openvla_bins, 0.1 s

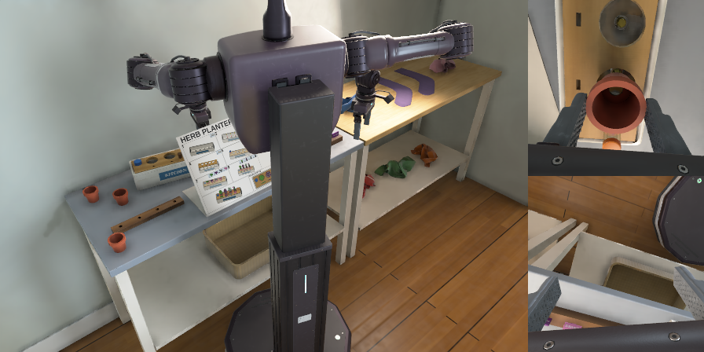R 369 -178 1545, 4 81 59, -48 53 -69, 110. L -253 -163 1678, 4 80 59, -40 -53 75, 55. Base. Camera 985, -4 -80 -59

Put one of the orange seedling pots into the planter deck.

128 128 128 128 128 128 255 128 133 132 128 128 128 109 128 128 128
